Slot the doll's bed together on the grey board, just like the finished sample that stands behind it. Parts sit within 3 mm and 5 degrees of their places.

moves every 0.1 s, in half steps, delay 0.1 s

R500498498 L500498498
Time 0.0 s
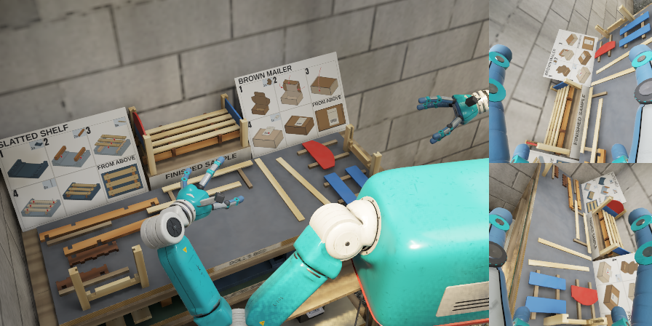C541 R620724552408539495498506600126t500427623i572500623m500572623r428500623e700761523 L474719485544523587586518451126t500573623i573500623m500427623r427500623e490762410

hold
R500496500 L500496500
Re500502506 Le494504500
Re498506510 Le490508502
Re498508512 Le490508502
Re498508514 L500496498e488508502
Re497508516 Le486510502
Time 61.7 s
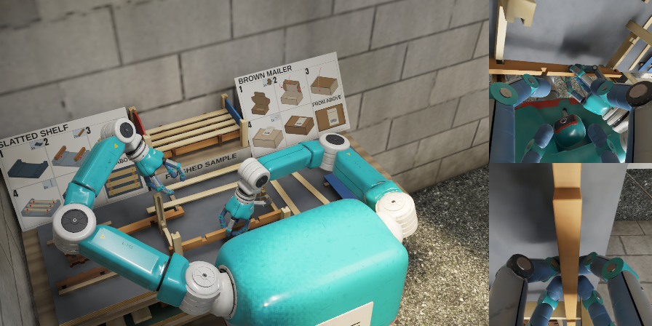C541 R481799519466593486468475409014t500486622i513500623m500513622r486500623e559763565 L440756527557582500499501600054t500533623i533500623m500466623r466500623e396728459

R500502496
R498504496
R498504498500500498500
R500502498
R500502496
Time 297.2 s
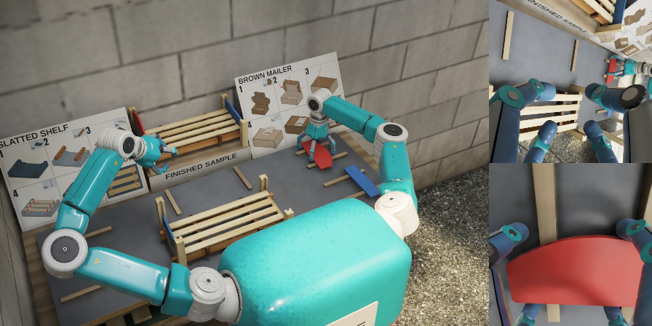C541 R555812627499600501469500405102t500444623i561500623m500559623r447500623e604759573 L435738536538570561486439578041t500527623i527500623m500473623r473500623e397726439

Rt500502500r506500500
Rt500502500r505500500
Rr505500500
Rt500502500r505500500
Rt500499500r501500500
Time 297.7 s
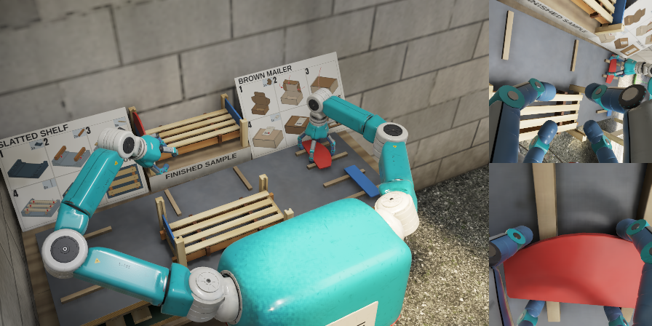C541 R555812627499600501469500405099t500447623i561500623m500559623r453500623e604759573 L435738536538570561486439578041t500527623i527500623m500473623r473500623e397726439

Rt500502500i491500501m500492501r506500500
Rt500507500i484500501m500485501r513500498
Rt500511500i478500501m500479500r519500497
Rm500482500
hold
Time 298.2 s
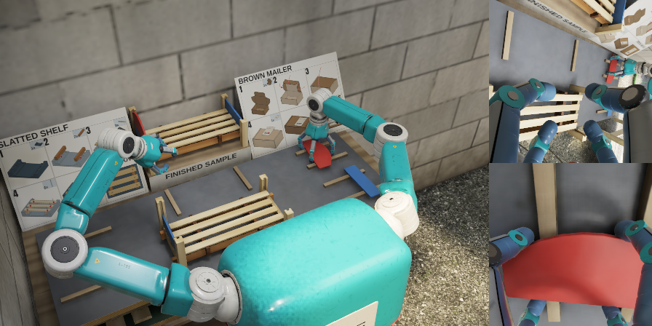C541 R555812627499600501469500405093t500449623i559500623m500555623r457500623e604759573 L435739536538570561486439578041t500527623i527500623m500473623r473500623e397726439

Rm500486500r514500498
Ri487500500
hold
R504500496
Rm500491500r510500499
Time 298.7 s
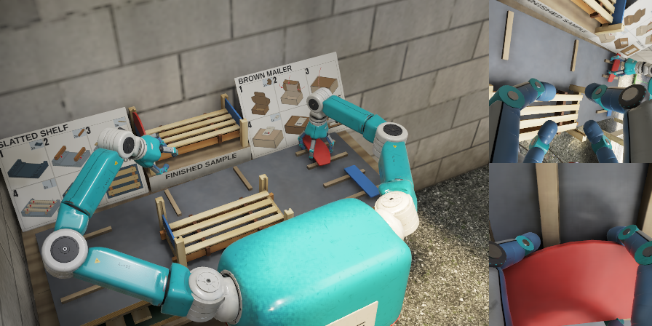C541 R555811628498600501469500405079t500455623i552500624m500548623r462500622e604759573 L435739536538570561486439578041t500527623i527500623m500473623r473500623e397726439

hold
hold
hold
hold
Rr509500499
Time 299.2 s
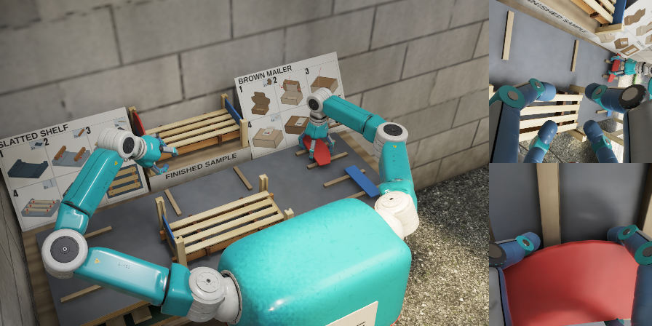C541 R555811628498600501469500405079t500455623i552500624m500548623r463500622e604759573 L435739536538570561486439578041t500527623i527500623m500473623r473500623e396726439

hold
hold
hold
hold
hold
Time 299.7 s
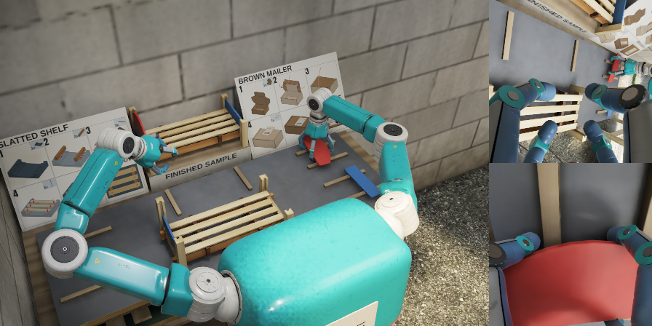C541 R555811628498600501469500405079t500455623i552500624m500548623r463500622e604759573 L435739536538570561486439578041t500527623i527500623m500473623r473500623e397726439

hold
hold
hold
hold
hold
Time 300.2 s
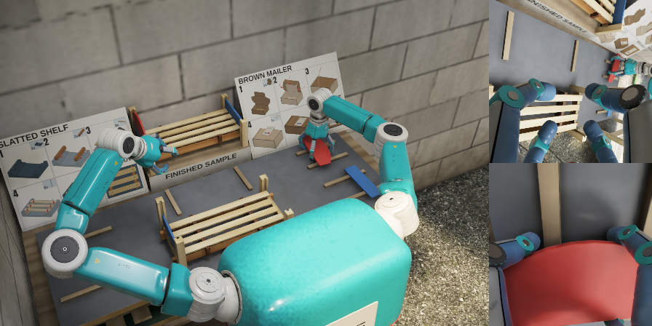C541 R555811627498600501469500405079t500455623i552500624m500548623r463500622e604759573 L435738536538570561486439578041t500527623i527500623m500473623r473500623e397726439

hold
hold
hold
hold
hold
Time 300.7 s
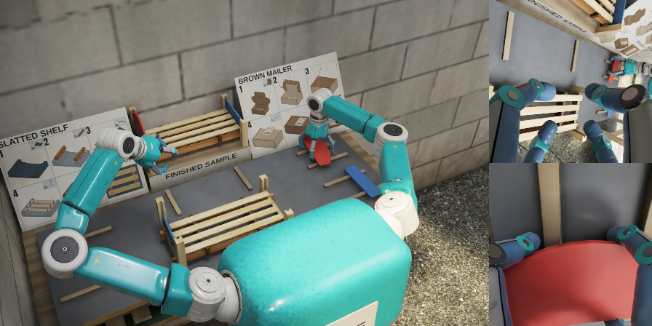C541 R555811627499600501469500405079t500455623i552500624m500548623r463500622e604759573 L435739536538570561486439578041t500527623i527500623m500473623r473500623e397726439

hold
hold
hold
Rm501491500
Rm501491500
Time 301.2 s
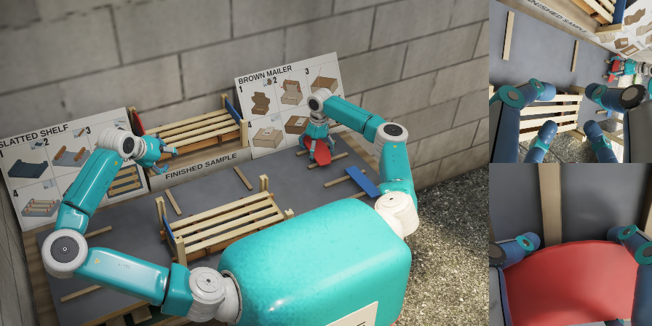C541 R555811627499600501469500405079t500455623i552500624m500548623r463500622e604759573 L435738536538570561486439578041t500527623i527500623m500473623r473500623e397726439

hold
Rr508499500
Ri487499500
Ri487499500m501491501
Ri487499500m501491500r508499499
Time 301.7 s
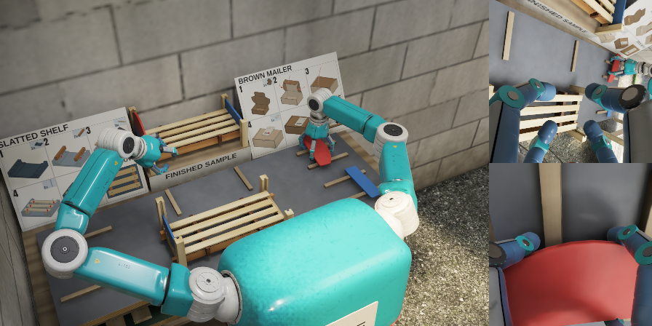C541 R555811627499600501469500405079t500455623i552500624m500548623r463500622e604759573 L435738536538570561486439578041t500527623i527500623m500473623r473500623e397726439

hold
hold
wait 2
Rt500504500i487499500m501491500r507499499
Ri487499500m501491500r507499499
Ri487499500m501491500r507499499
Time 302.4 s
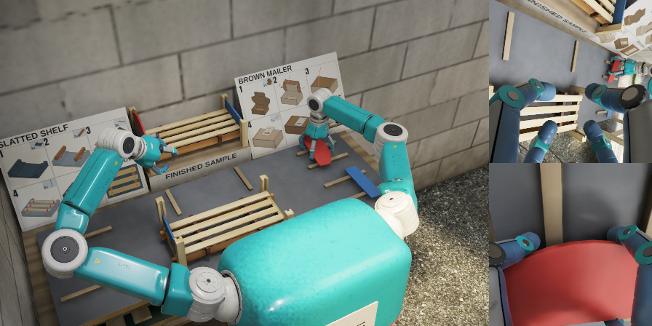C541 R555811627499600501469500405079t500455623i552500624m500547624r464500622e604759573 L435738536538570561486439578041t500527623i527500623m500473623r473500623e397726439

Ri487499500m502491500r507499500
Ri487499500m502491500r507499500
Ri487499500m502491500r507499500
Ri487499500m502491500r507499499
Ri487499500m502491500r507499499
Ri488499500m502491500r507499499
Ri487499500m502491500r507499499
Ri487499500m502491500r507499499
Ri487499500m502491500r507499499
Ri487499500m502491500r507499499
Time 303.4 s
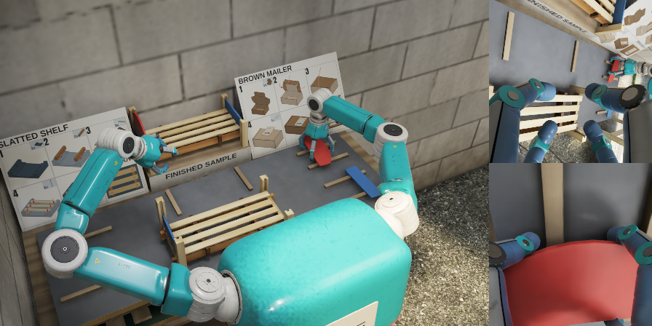C541 R555812627499600501469500405079t500455623i552500624m500547624r464500622e604759573 L435738536538570561486439578041t500527623i527500623m500473623r473500623e397726439

Ri487499500m502491500r507499500
Ri487499500m502491500r506499500
Ri487499500m503491500r506499500
Ri487499500m503491500r507499499
Ri488499500m503491500r507499499
Ri488498500m503491500r507499499
Ri487498500m503491500r507498499
Ri487498500m503491500r507498499
Ri487498500m503491500r507498499
Ri487498500m503491500r506498499
Ri487498500m503491500r506498499
Ri487498500m503491500r506498500
Ri487498500m503491500r506498500
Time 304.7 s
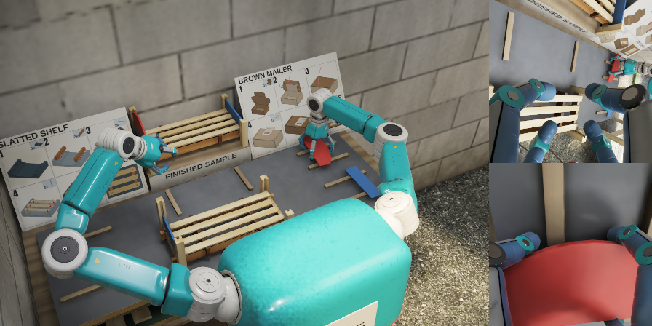C541 R555812627499600501469500405079t500455623i552500624m500547624r464500622e604759573 L435738536538570561486439578041t500527623i527500623m500473623r473500623e397726439

Ri487498500m503491500r506498500
R500494498i487498500m503491500r506498499
R500490498i487498500m503491500r506498499
R502480498i487498500m503491500r506498499
R502470498i487498500m503491501r506498500
R500460498i487498500m504491500r505498500
R500452498i487498500m504491500r505498500
